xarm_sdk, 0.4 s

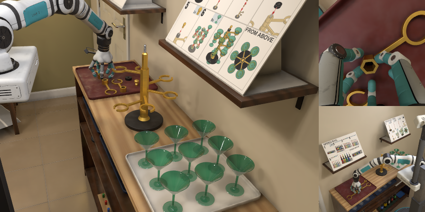R 426 613 886, -9 10 -99, 98 18 -7, 70, tips 0 -39 146, 22 -7 148, 26 36 146, -26 36 147, -23 -7 148. Base. Camera 351 -1014 1587, 21 85 -49, 97 -23 4
arm.set_servo_cartesian([425.9, 613.2, 886.2, -175.8, -6.8, 100.0])
arm.set_gripper_position(374)
arm.move_thumb(0.0, -38.7, 146.5)
arm.move_index(21.7, -7.2, 147.5)
arm.move_middle(26.4, 36.0, 146.4)
arm.move_ring(-26.3, 36.5, 146.8)
arm.move_little(-23.0, -7.5, 147.9)
base.move(0.0, 0.0, 0.0)

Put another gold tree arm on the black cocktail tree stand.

arm.set_gripper_position(377)
arm.move_thumb(0.0, -38.7, 147.1)
arm.move_index(3.3, -5.1, 139.7)
arm.move_middle(26.0, 35.7, 146.6)
arm.move_ring(-26.0, 36.3, 146.2)
arm.move_little(-3.5, -4.9, 140.5)
base.move(0.0, 0.1, 0.0)
